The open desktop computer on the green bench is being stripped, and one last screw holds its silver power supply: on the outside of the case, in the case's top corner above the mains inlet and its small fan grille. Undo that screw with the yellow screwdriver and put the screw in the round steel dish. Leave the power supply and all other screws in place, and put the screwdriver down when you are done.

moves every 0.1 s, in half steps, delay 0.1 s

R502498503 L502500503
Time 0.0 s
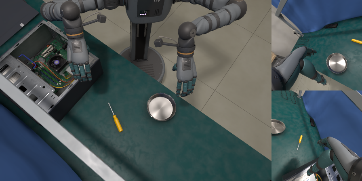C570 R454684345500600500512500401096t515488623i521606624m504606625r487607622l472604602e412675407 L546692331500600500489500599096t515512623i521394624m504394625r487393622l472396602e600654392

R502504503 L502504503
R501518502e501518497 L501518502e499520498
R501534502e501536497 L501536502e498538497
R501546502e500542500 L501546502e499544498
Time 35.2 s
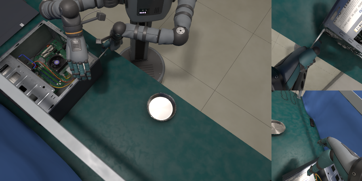C570 R454681345500600500512500401096t515488623i521606624m504606625r487607622l472604602e412672406 L464729407448552568474415545000t565411558i520458563m505458568r493467564l487470560e550678378

L495498496
L494500494
L496500493
hold
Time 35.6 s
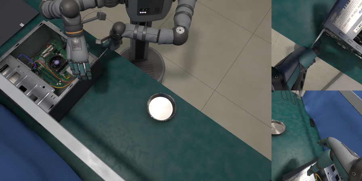C570 R454681345500600500512500401096t515488623i521606624m504606625r487607622l472604602e412672406 L464729407447552567474415545000t566411558i520458563m505458568r493467564l487470560e549679379

hold
L503504498493502504500
L507506503491502508500e512510497
R504498502 L509502506494504506500
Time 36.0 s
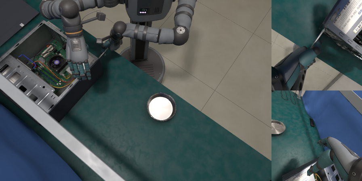C570 R454681345500600500512500401096t515488623i521606624m504606625r487607622l472604602e412672406 L464729407445552565476415547000t566411558i520458563m505458568r493467564l487470560e550678379

Le503520501
L502498503
hold
L499500498
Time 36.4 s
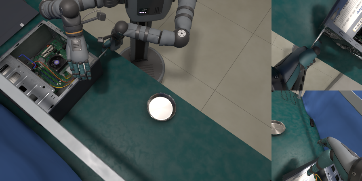C570 R454681345500600500512500401096t515488623i521606624m504606625r487607622l472604602e412672406 L464729407445552565478416549000t566411558i520458563m505458568r493467564l487470560e551682378

R501500502 L498498497
L497498495
L497498495
hold
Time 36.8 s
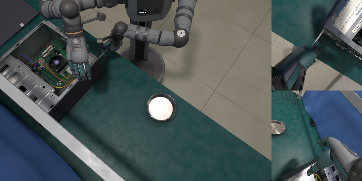C570 R454681345500600500512500401096t515488623i521606624m504606625r487607622l472604602e412672406 L463729406445552565478416549000t566411558i520458563m505458568r493467564l487470560e551682378

hold
hold
L497500495
L496498493500502504500
L492492495511502517500
